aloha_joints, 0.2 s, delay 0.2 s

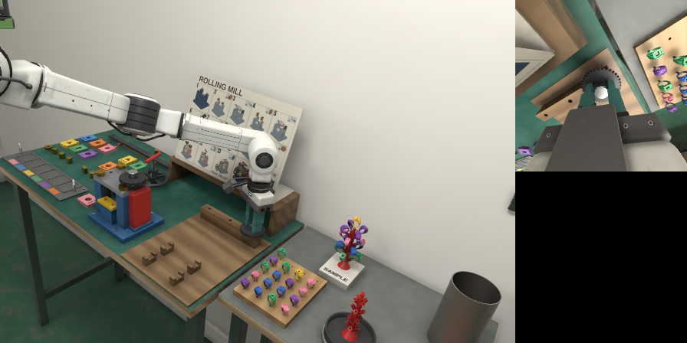R joints -9 65 80 48 -64 -80 -25, 900 -215 76, 0 0 -100, -25 -97 0, 26. Torso joints 571. Base. Camera 179 -851 741, 66 59 -46, 71 -70 12
[-0.151, 1.130, 1.390, 0.845, -1.122, -1.404, -0.434, 0.28, 0.571, 0.000, 0.000, 0.000]

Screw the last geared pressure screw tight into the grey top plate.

[-0.269, 1.183, 1.369, 1.083, -1.134, -1.552, -0.655, 0.00, 0.571, 0.000, 0.000, 0.000]
